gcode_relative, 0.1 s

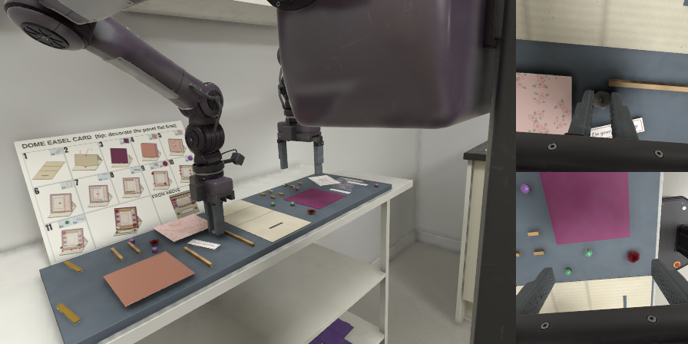R 411 -212 1027, 0 0 -100, -100 0 0, 110. L 444 46 936, 0 0 -100, -100 0 0, 18. Base. Camera -132 386 1221, 75 -62 -24, -65 -75 -8

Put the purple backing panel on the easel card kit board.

T2 G91 G1 X3.7 Y6.9 Z11.3 A0.0 B0.0 C0.0 S15.2
